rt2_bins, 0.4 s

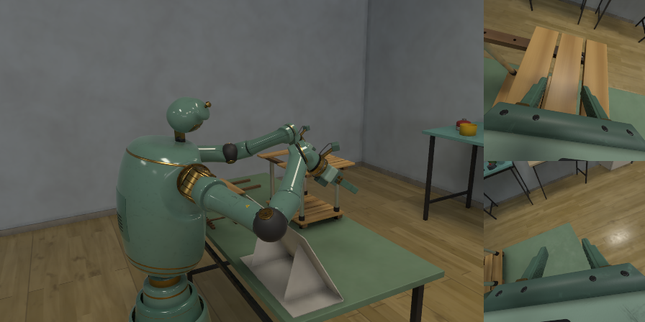R 552 -409 365, 78 -17 -60, -21 -98 1, 66. L 758 82 303, 71 2 -70, 3 -100 -1, 66. Base. Camera -276 -1424 828, 39 88 -28, 91 -41 -4

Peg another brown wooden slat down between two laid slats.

0 128 128 128 128 128 128 102 122 130 153 129 128 133 102 128 128 128
